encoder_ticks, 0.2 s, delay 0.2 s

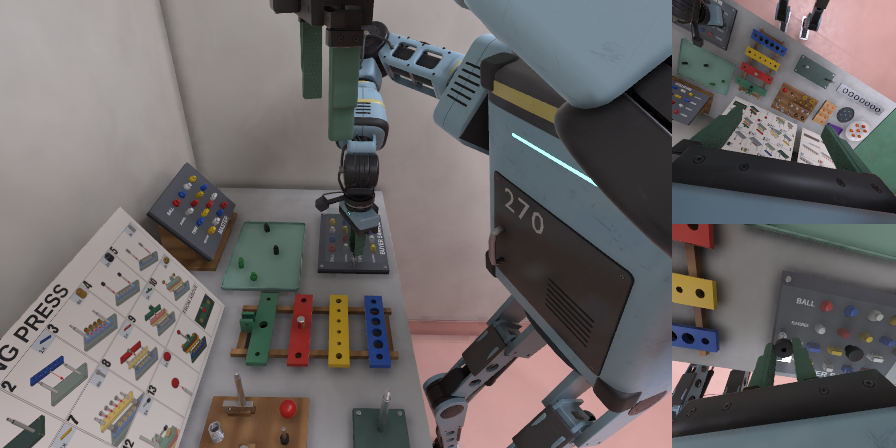R joints -48 115 27 137 64 -55 -115, 281 -320 74, -1 -1 -100, 16 -99 0, 23. L joints 135 4 -73 69 -69 115 -105, 433 -12 523, 0 0 -100, 0 100 0, 110. Torso joints 471. Base. Camera 512 332 632, -22 -78 -58, -97 25 2
1499,3360,2351,3603,2782,1418,738,23,3585,2088,1213,2837,1263,3357,850,110,471,0,0,2048

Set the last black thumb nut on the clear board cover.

1502,3366,2346,3600,2783,1425,710,0,3585,2089,1213,2837,1263,3356,850,110,471,0,0,2048
